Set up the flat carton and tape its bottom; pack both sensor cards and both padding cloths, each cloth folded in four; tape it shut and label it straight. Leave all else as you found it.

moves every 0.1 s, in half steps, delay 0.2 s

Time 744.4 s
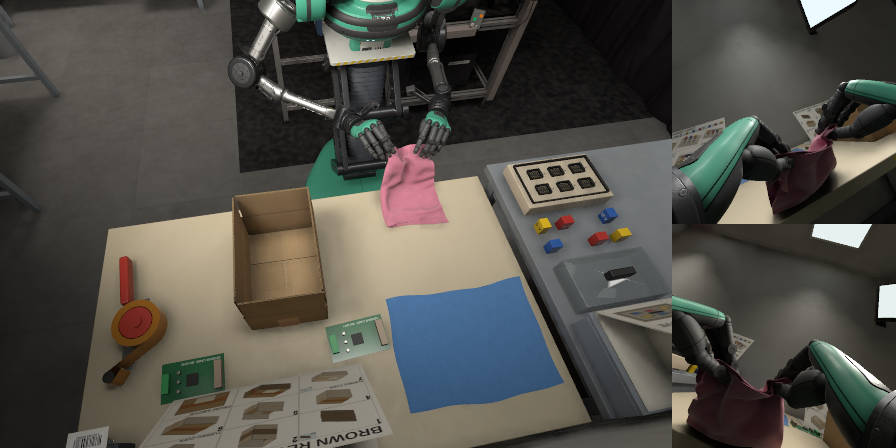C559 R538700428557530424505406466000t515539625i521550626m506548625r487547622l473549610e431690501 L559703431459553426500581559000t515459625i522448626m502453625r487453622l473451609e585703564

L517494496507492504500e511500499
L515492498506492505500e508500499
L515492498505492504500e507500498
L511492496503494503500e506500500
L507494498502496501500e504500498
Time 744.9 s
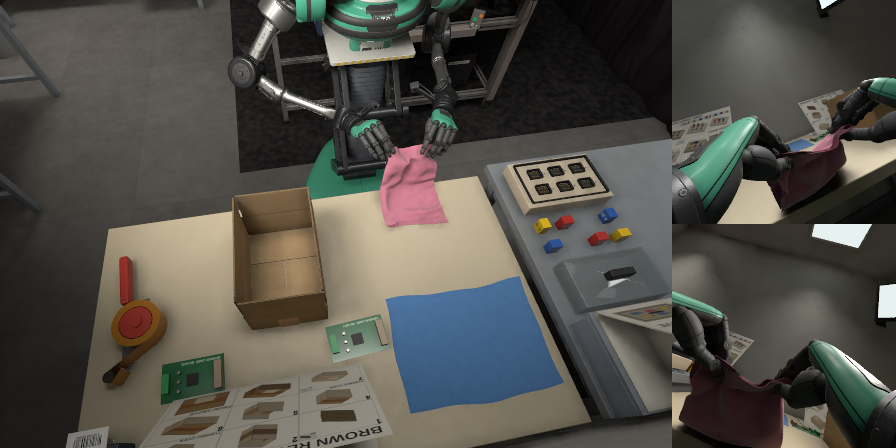C559 R538700428557530424505406466000t515539625i521550626m506548625r487547622l473549610e431691501 L563702430461558428493576565000t515459625i522448626m502453625r487453622l473451609e589703563

L506496500502498501500e503500500
hold
hold
hold
hold
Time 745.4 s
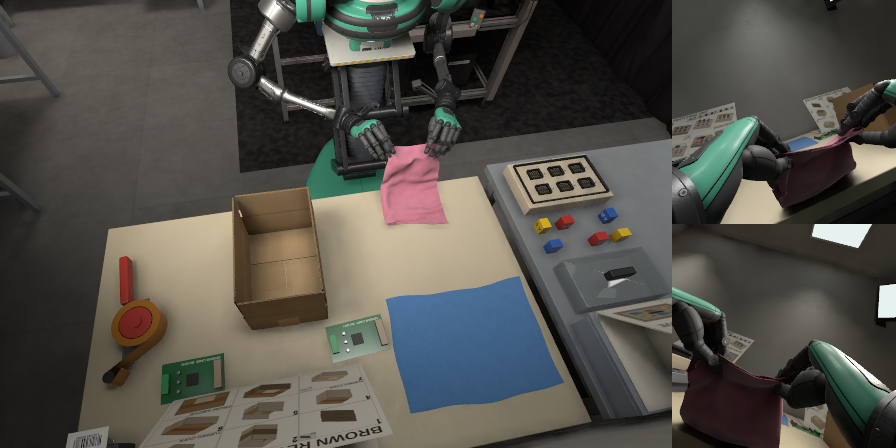C559 R538700428557530424505406466000t515539625i521550626m506548625r487547622l473549610e431691501 L566700430463559428490574566000t515459625i522448626m502453625r487453622l473451609e590703563

R500498500506500500500 L498498499503498500500
R498496499513500501500 L498496499506498500500
R497494497517500502500 L496494499510498498500e467504492
R498494499521498503500 L498494499513498498500
R500492497523498504500 L498494499514498499500e465504488
R498492496524500503500 L498494499514496499500e469502487
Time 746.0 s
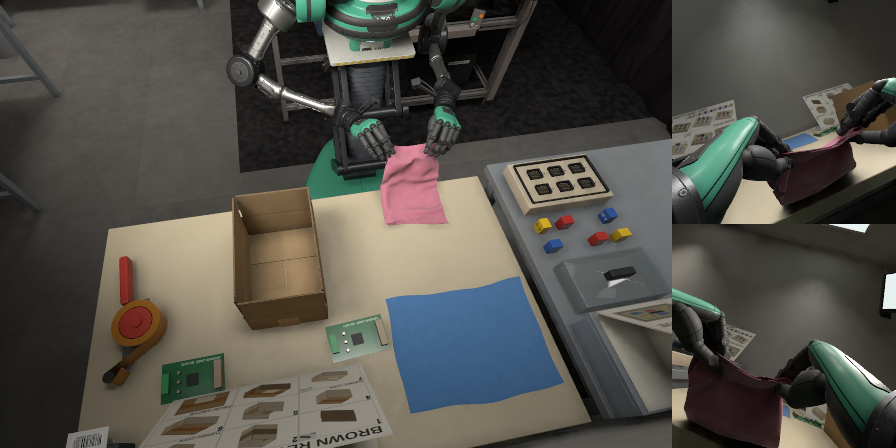C559 R538699427557538427506409458000t515539625i521550626m506549625r487547622l473549610e430690502 L565700430464562431490571569000t515459625i522448626m502453625r487453622l473451609e586704562

R498492496524500503500 L497494497515496498500
R500494497524500503500 L497494497515498498500e479504482
R498492496523500504500 L497494497515498498500
R498492496523500504500 L498494499514498499500e490504481
R498492496521498503500 L500494497514496499500e494504479
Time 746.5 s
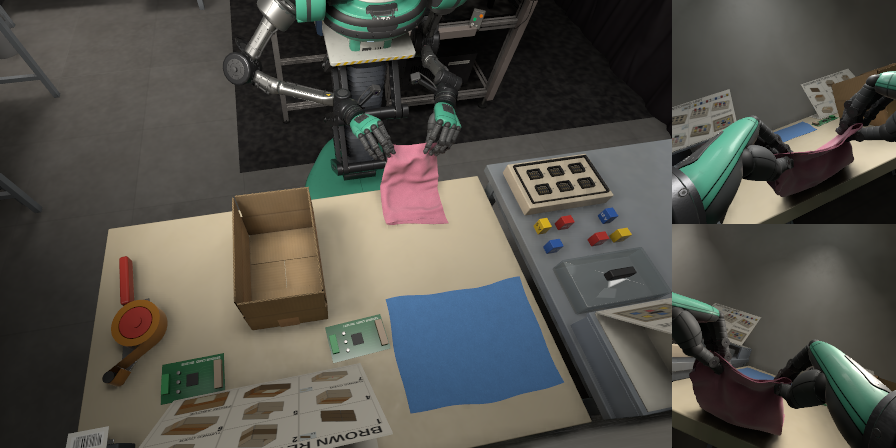C559 R537698427557554438508421439000t515539624i521550626m506549625r487547622l473549610e428688501 L565699429467572439489562578000t516458625i522448626m502453625r487453622l473451609e578705559

R498494496524498503500 L498494496514496496500
R498494496524500503500 L497492497514498496500e498506475
R498494496524500503500 L497494497514498499500e505506476
R500494494523500504500 L498494496514498499500e507506474
R500492494523498504500 L498494499514496499500e505506473
